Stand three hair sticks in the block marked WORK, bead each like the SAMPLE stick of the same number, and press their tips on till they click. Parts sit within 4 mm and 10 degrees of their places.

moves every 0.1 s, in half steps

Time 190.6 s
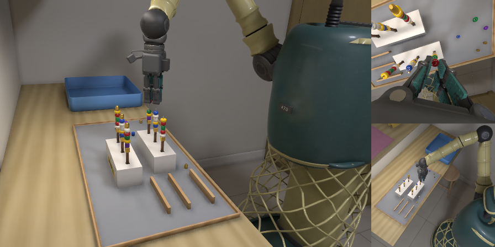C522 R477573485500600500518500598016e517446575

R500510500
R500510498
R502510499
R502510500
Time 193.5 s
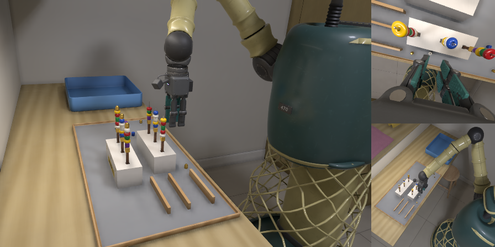C522 R497589473500600500462500593029e509452565

R522588487500492500500e475524436
R514580493e478524441
R505564497
R502546500498500500500
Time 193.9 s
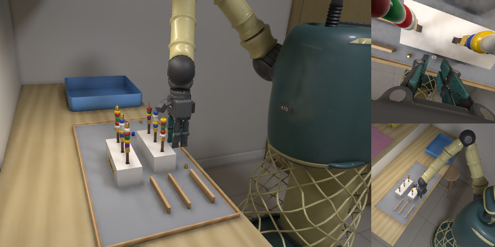C522 R499605472500600501460500592029e504457552

R502526500
R500512500
hold
hold
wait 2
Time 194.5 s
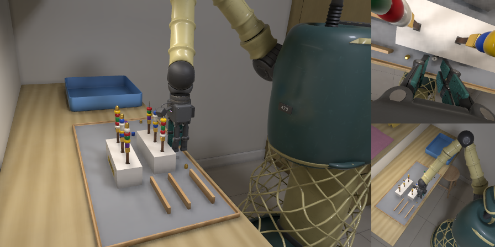C522 R499607472500600500460500592029e503458550

hold
R500506500500500500497
R500512500
R500524500
R500532500
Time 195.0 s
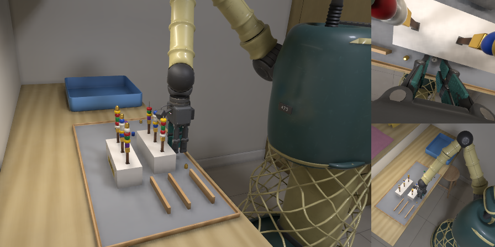C522 R499610472500600500460500592026e503459547

R502530499e491514477
R502522499e492512483
R500514500e497506489
R500508500e500504492
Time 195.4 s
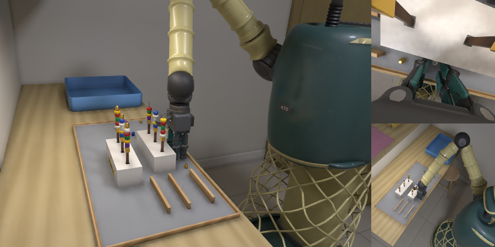C522 R499615472500600500460500592026e501461544

Re499502496
hold
R500500500
R500500500500500500474
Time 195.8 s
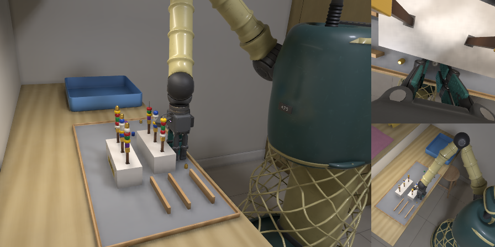C522 R499616472500600500460500592026e501461543

R500500500
hold
hold
hold
hold
